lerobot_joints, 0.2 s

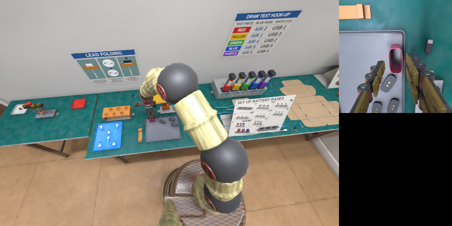R joints -34 25 32 87 1 36 115, 515 335 89, 0 0 -100, 99 16 0, 40. Torso joints 255. Base. Camera 45 197 930, 51 0 -86, 1 -100 0
{"j1.pos": -34.5, "j2.pos": 24.6, "j3.pos": 32.2, "j4.pos": 86.6, "j5.pos": 0.6, "j6.pos": 36.3, "j7.pos": 115.1, "grip.pos": 31, "t1.pos": 254.8, "forward.pos": 0.0, "left.pos": 0.0, "turn_left.pos": 0.0}

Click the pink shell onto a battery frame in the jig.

{"j1.pos": -34.6, "j2.pos": 26.1, "j3.pos": 32.9, "j4.pos": 85.9, "j5.pos": 0.6, "j6.pos": 34.7, "j7.pos": 115.1, "grip.pos": 31, "t1.pos": 254.8, "forward.pos": -0.1, "left.pos": 0.0, "turn_left.pos": 0.0}
